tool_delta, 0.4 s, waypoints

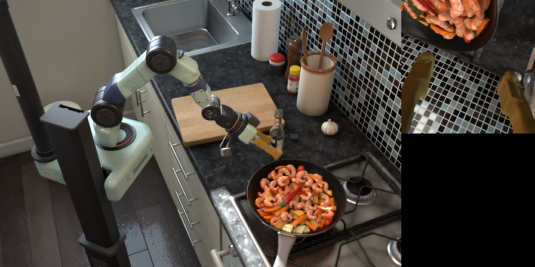R 159 923 947, 74 67 0, -22 24 94, 72. Camera 1081, -3 67 74, 100 5 0

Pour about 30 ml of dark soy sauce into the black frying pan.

R494597499484473516510
